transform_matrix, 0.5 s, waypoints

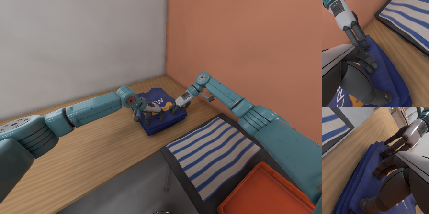R 602 -181 889, 19 8 -98, -28 96 2, 60, tips 15 10 124, 21 84 125, 4 85 125. L 546 -31 888, 0 0 -100, -41 91 0, 60, tips 15 -9 124, 21 -84 125, 4 -85 125. Base. Head -8 42. Camera 164 -12 1334, 73 -10 -67, -14 -99 0
right matrix: -0.940 -0.280 0.192 0.602 -0.270 0.960 0.080 -0.181 -0.207 0.023 -0.978 0.889; gripper: 0.060; thumb: 0.015 0.010 0.124; index: 0.021 0.084 0.125; middle: 0.004 0.085 0.125
left matrix: -0.911 -0.412 0.000 0.546 -0.412 0.911 0.000 -0.031 0.001 0.000 -1.000 0.888; gripper: 0.060; thumb: 0.015 -0.009 0.124; index: 0.021 -0.084 0.125; middle: 0.004 -0.085 0.125
base: 0.000 0.000 0.000
head: -0.141 0.735

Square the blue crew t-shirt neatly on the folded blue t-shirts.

right matrix: -0.941 -0.280 0.192 0.601 -0.269 0.960 0.080 -0.181 -0.207 0.024 -0.978 0.879; gripper: 0.061; thumb: 0.015 0.009 0.125
left matrix: -0.911 -0.411 -0.001 0.546 -0.411 0.911 0.001 -0.031 0.000 0.001 -1.000 0.878; index: 0.021 -0.083 0.125
